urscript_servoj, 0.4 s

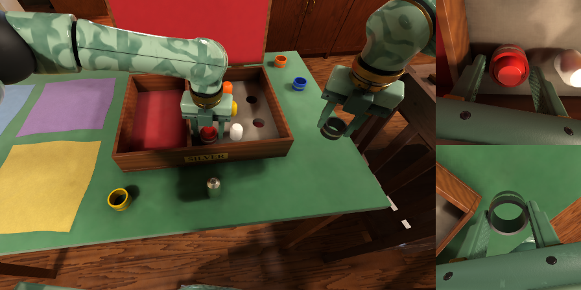R joints 114 47 -101 108 -116 102 -129, 497 -216 145, 0 0 -100, -38 -93 0, 44. L joints 106 19 -108 90 118 -88 97, 522 67 56, 1 1 -100, 1 -100 -1, 54. Torso joints 239. Base. Head 6 54. Camera 182 7 483, 58 6 -81, 10 -100 0
servoj([1.9824, 0.8154, -1.7707, 1.8839, -2.0185, 1.7822, -2.2583]) # right
rq_move(152) # right
servoj([1.8440, 0.3267, -1.8817, 1.5774, 2.0601, -1.5295, 1.6964]) # left
rq_move(129) # left
set_torso([0.239])
set_base([0.000, 0.000, 0.0000])
set_head([0.0999, 0.9506])

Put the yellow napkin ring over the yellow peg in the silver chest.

rq_move(164) # right
servoj([1.9216, 0.3431, -1.8633, 1.6110, 2.1482, -1.5843, 1.7177]) # left
